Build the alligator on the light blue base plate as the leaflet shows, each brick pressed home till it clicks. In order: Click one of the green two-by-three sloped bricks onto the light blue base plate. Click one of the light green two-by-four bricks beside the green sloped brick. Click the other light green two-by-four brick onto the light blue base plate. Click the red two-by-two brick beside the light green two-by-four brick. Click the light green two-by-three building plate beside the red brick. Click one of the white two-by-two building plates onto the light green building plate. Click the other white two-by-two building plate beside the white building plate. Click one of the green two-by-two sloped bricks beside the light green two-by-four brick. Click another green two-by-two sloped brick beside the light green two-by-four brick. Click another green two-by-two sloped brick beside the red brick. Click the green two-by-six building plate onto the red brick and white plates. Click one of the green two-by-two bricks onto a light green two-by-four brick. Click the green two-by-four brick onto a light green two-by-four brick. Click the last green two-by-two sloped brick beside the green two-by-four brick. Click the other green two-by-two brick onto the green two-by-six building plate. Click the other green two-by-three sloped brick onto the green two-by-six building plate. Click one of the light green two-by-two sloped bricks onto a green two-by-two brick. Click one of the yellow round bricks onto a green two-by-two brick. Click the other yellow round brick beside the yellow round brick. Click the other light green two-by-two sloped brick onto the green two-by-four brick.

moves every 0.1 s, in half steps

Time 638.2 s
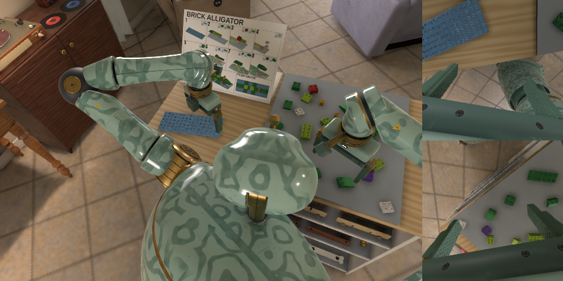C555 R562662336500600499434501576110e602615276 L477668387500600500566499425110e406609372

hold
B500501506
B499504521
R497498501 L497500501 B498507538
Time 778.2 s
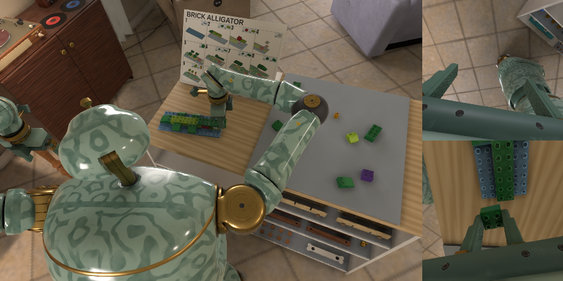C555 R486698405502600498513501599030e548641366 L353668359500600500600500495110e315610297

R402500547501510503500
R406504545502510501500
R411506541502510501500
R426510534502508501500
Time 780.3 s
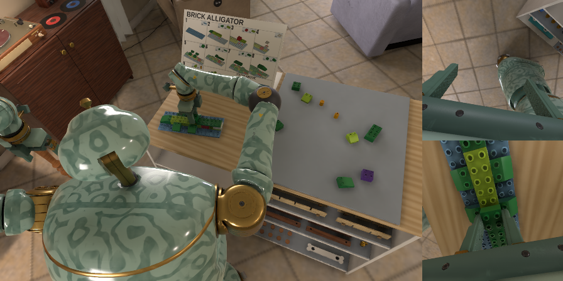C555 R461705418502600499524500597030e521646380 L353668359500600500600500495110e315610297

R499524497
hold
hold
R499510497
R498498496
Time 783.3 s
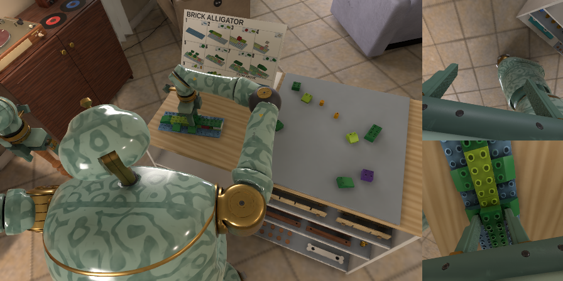C555 R460707417502600499523500597040e521646380 L353668359500600500600500495110e315610297

R501476498
R509456497500504500500
R539454493500516500500
R571466488500528500500
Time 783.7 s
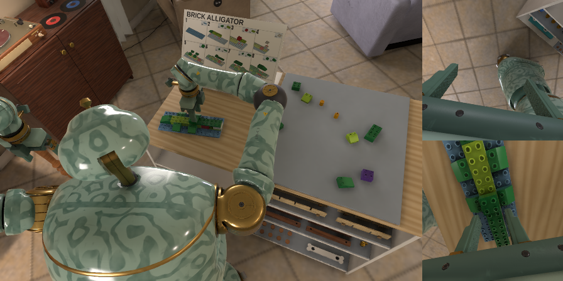C555 R466699416502600499531500595040e524642379 L353668359501600500600499495110e315610297

R593478484499534502500
R599490483499536502500
R602496483500538500500
R600498481498538499504
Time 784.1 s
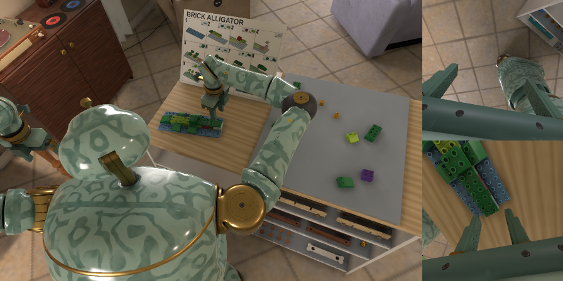C555 R487697413500600499556500583040e542642370 L353668359501600500600499495110e315610297

R603500481498538499500
R602500483500538500500
R602500483500538500500
R602498483500536500500
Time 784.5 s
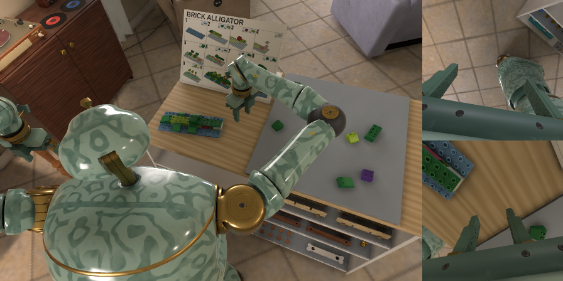C555 R510697409500600499577501564044e557643358 L353668359501600500600499495110e315610297

R600498481499536497500
R600500481499538497500
R602500483500538500500
R602500483500536500500
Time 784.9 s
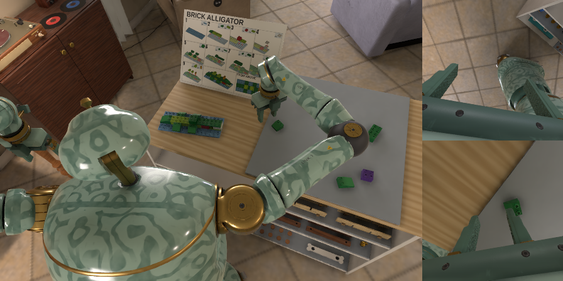C555 R532697405499600499592501540044e567645345 L353668359501600500600499495110e315610297

R600498481500536500500
R600498481500538500500
R599500483501538498500
R601500484499536497500
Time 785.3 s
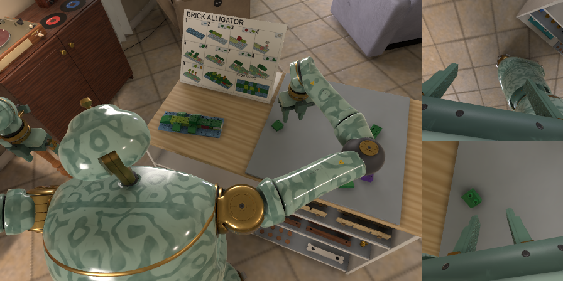C555 R554697401499600500599501512044e573647333 L353668359501600500600499495110e315610297

R602498483498536499500
R600498481500538500500
R600500481501538498500
R599500483501536498500
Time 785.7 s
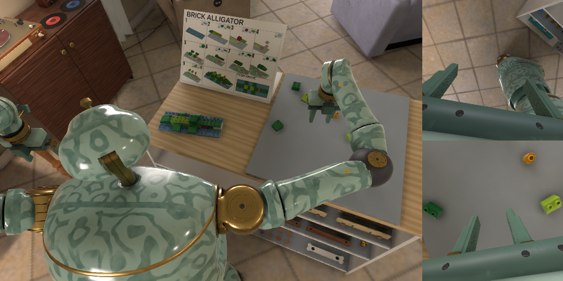C555 R576697398499600500599501484044e575648326 L354668359501600500600499495110e315610297

R599498483500536500500
R599498483500536500500
R601500484501538498500
R599500483499538497500
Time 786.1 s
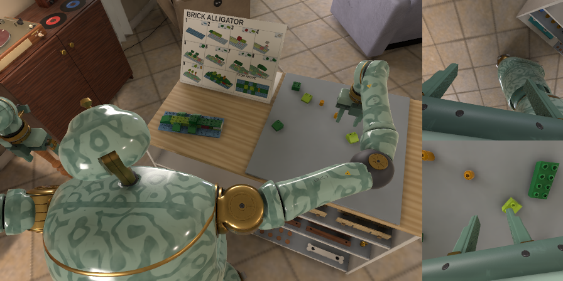C555 R598697394499600500590501457044e575648325 L354668359501600500600499495110e315610297

R596504484499536497500
R592508486501534498500
R580516490501530498500
R563522490499524497500
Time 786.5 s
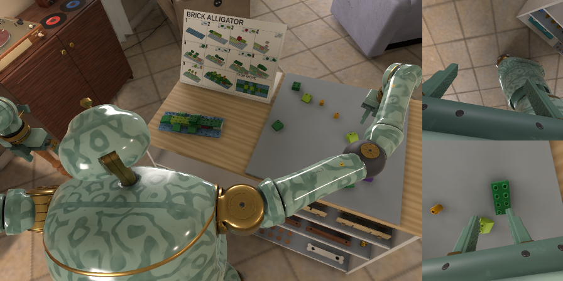C555 R617699390499600500577501436044e573648332 L354668359500600500600500495110e315610297

R538528494499514497500
R519528501501506498500
R506516502501502498500
hold
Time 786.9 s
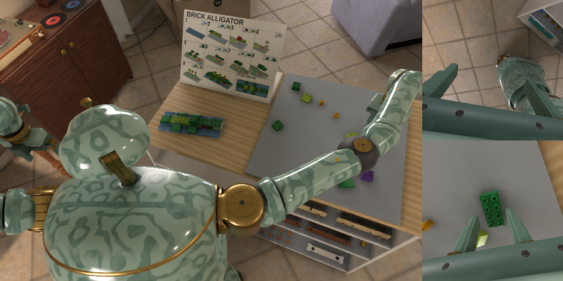C555 R620704390500600500573500432044e572650336 L354668359500600500600500495110e315610297

hold
hold
hold
R503508502
R505516503
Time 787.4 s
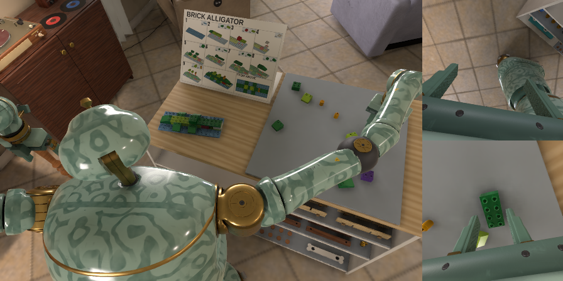C555 R621705390500600500574500432044e571650337 L353668359500600500600500495110e315610297

R503520502
R500520500
R501516498
R501514498
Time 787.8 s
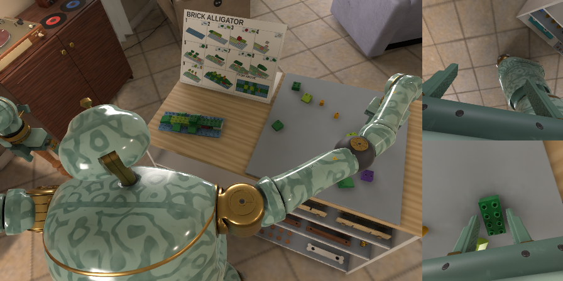C555 R621709390500600500574500432044e571652338 L354668359500600500600500495110e315610297

R500508500
hold
hold
R498498499500500500460
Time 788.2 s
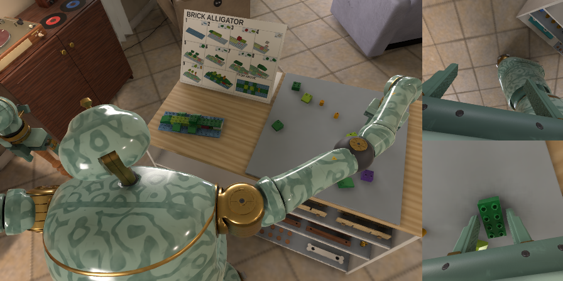C555 R621710391500600500574500432044e571653338 L353668359500600500600500495110e315610297

R498498499500500500460
R501498498500500500470
hold
hold
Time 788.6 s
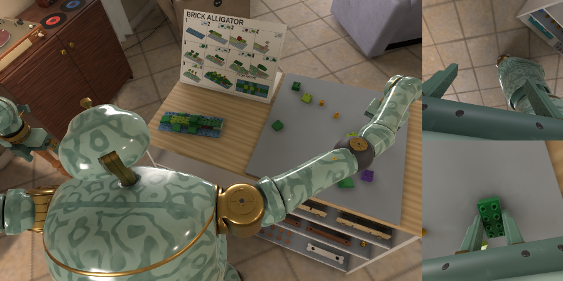C555 R621710390500600500574500432030e571653338 L354668359500600500600500495110e315610297

hold
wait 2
R498476499
R496452499
R474436502500506500500
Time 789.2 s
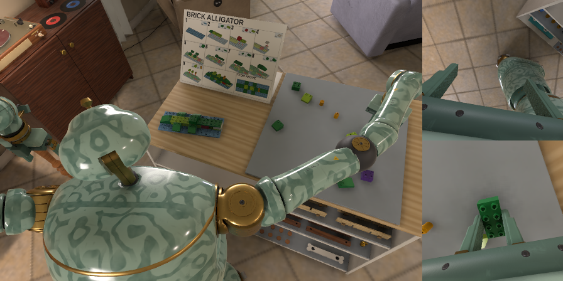C555 R620703391500600501573500432030e571651338 L354668359500600500600500495110e315610297

R449434506500512500500
R423452513500516500500
R402472515499518502500
R394488517501518503500e510494468
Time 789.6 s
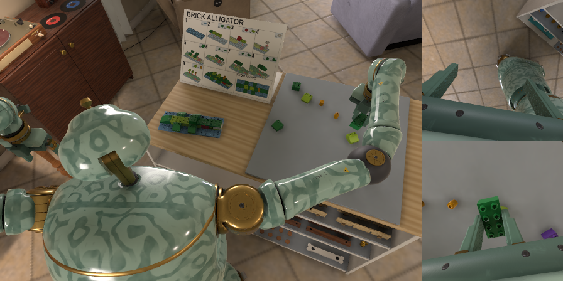C555 R603695394502600501564499423030e575648328 L353668359500600500600500495110e315610297

R391496517501518503500e505498482
R391498517501518503500e502502497
R390500519499518502500
R388500518499518502500
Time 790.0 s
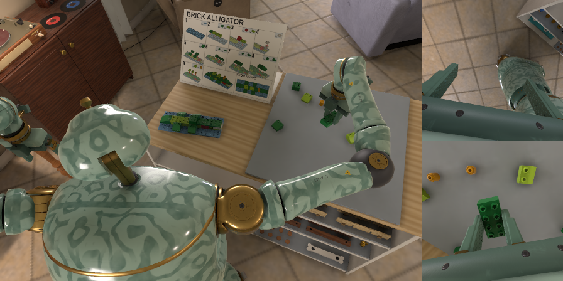C555 R579695398502600501553500415030e575648325 L354668359500600500600500495110e315609297

R388500518501520503500
R390500519501520503500
R390500519501518503500
R391500517499518502500
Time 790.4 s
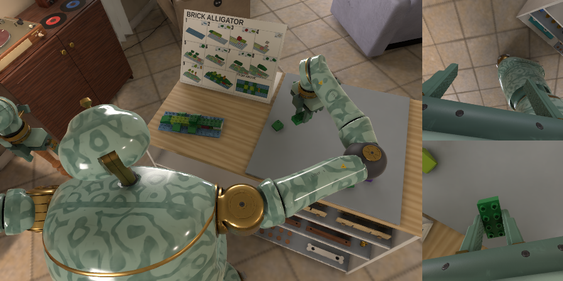C555 R556695402502600501540500409030e574648331 L354668359500600500600500495110e315609297

R391500517499518502500
R391500517501518503500
R391500517501518503500e474494552
R391500517499518502500e466494559
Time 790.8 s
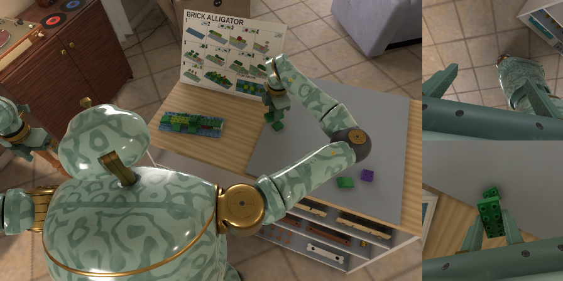C555 R532695406501600501527500404030e569648342 L354668359500600500600500495110e315609297

R393498518500518500500e460502565
R391500517500518500500
R391500517501518503500
R391498517501518503500
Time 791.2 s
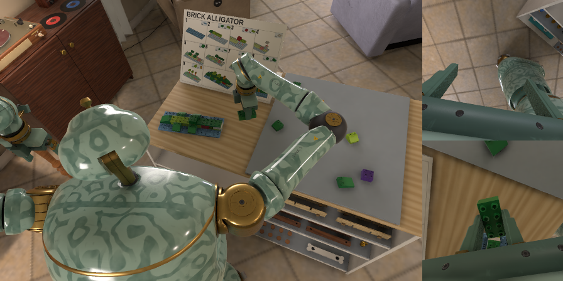C555 R509695410502600500513500401030e559648357 L353668359500600500600500495110e315609297

R394498517500518500500
R393498518500518500500
R394500517502518501500
R394500517502518501500
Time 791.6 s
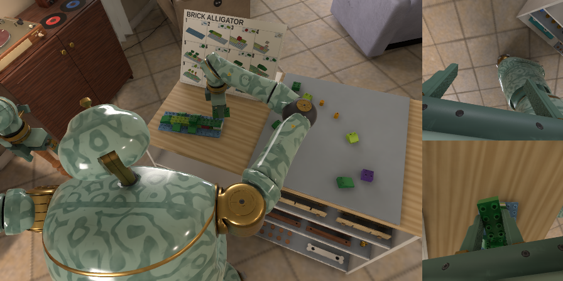C555 R485695414502600500499500400030e543649370 L353668359500600500600500495110e315609297

R394498517502518501500
R393498518502518501500
R394500517500518500500
R399506516499518502500
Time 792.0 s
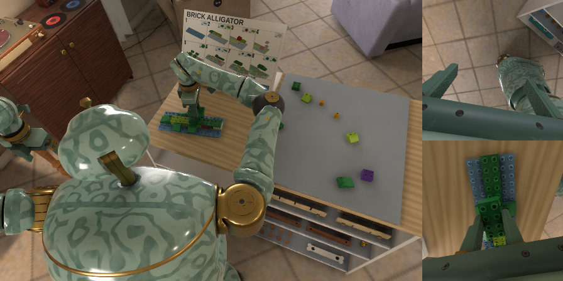C555 R462695418503600499485500401030e524650380 L353668359500600500600500495110e315609297

R407510516502516501500
R425520514502512501500
R448530508502510501500
R475534505
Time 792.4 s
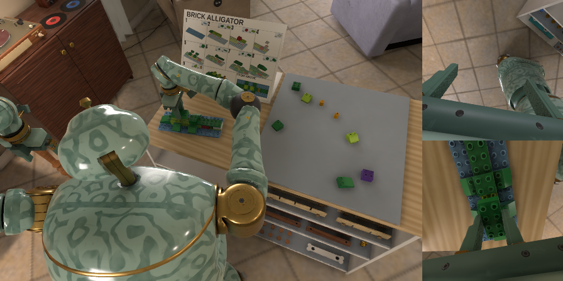C555 R447700420502600500476500403030e508653383 L353668359500600500600500495110e315609297

R495528504
R502516501
R501506498
hold
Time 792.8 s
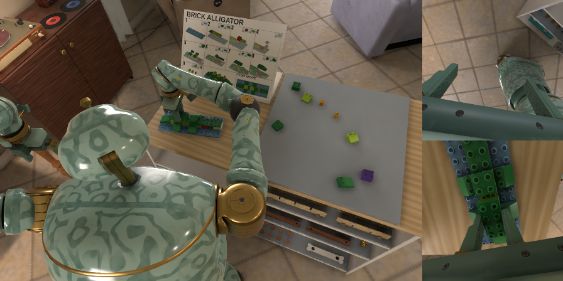C555 R447704421502600500476501403030e507655383 L353668359501600500600499495110e315609297

hold
R507504497
R511510495
R509510497
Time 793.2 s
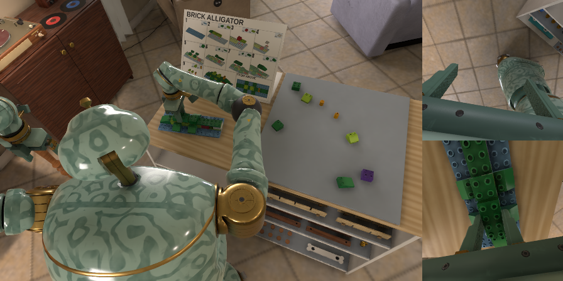C555 R448705420502600500477501403030e508656383 L353668359501600500600499495110e315609297

hold
R500502500
R500502500
R500504500
R500506500
R500516500
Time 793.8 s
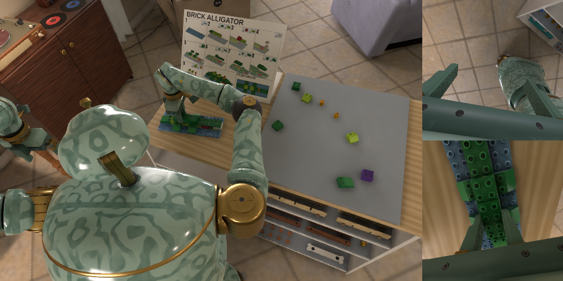C555 R449706420502600500477501403030e509657383 L353668359500600500600500495110e315609297

R501526498
R501528498
hold
hold
R500526500
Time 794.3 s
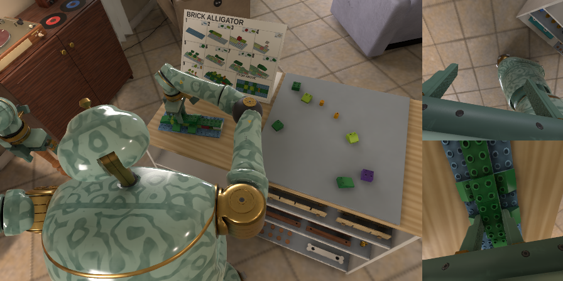C555 R449706420502600501477501403030e509658383 L353668359501600500600499495110e315609297

R500528500
hold
hold
R500516500
R500504500498500499510
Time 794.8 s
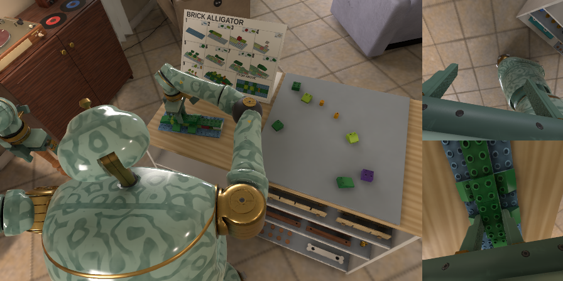C555 R449706420502600501477501403030e509658383 L354668359500600500600500495110e315610297

R500502500
hold
hold
hold
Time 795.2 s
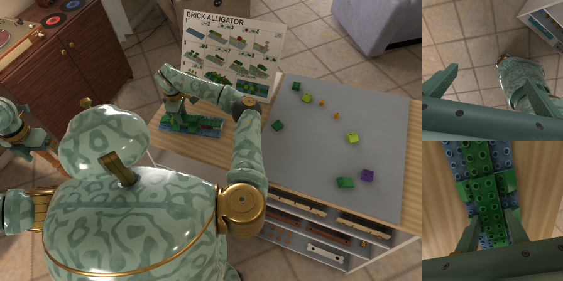C555 R449707420502600500477501403040e509657383 L353668359500600500600500495110e315609297

hold
hold
R501474498
R509452497500498500500
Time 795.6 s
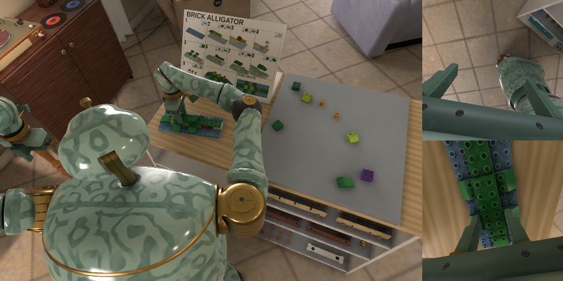C555 R449703421502600500477501403040e509656383 L353668359501600500600499495110e315609297

R543454491500488500500
R580466487499478502500
R602480485499474502500
R609490483500474500500
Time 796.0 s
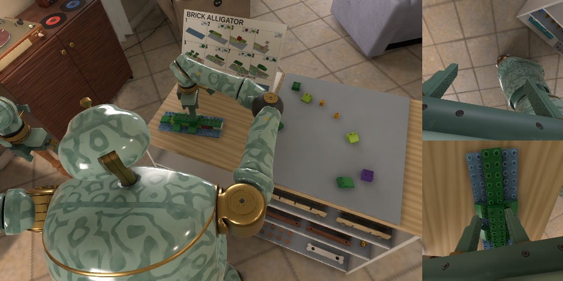C555 R466697418501600501492501400040e523651380 L354668359501600500600499495110e315609297

R613498481500472500500
R613500481500472500504
R613500481498472499500
R615500482498472499500
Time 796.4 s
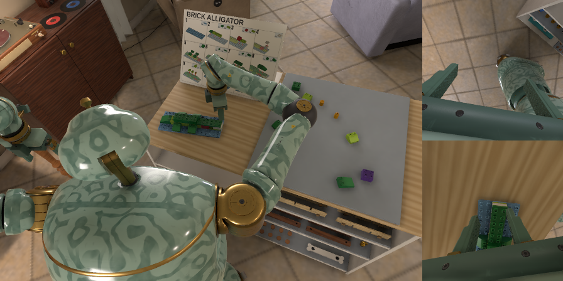C555 R490697414501600501513501401044e544650370 L353668359501600500600499495110e315610297

R615500482498472499500
R612500482500474500500
R613500481500472500500
R613500481498472499500
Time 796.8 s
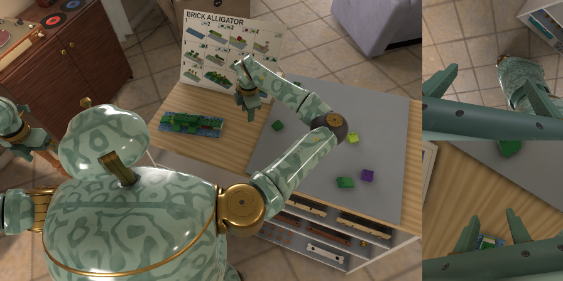C555 R515697410500600501534501406044e559649356 L354668359501600500600499495110e315610297

R607502482498474499500
R601508484499476497500
R587516487501478498500
R568522489500482500500
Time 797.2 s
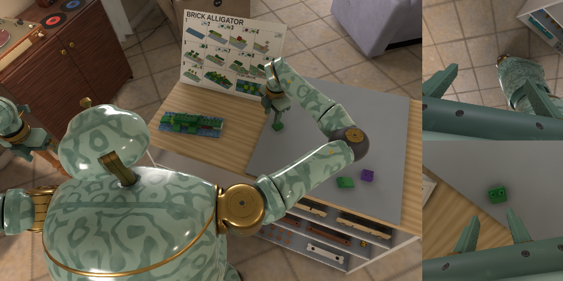C555 R536700406499600500550501413044e568648343 L354668359501600500600499495110e315609297

R541528494498490499500
R518528498
R506518499501498498500
R501504498
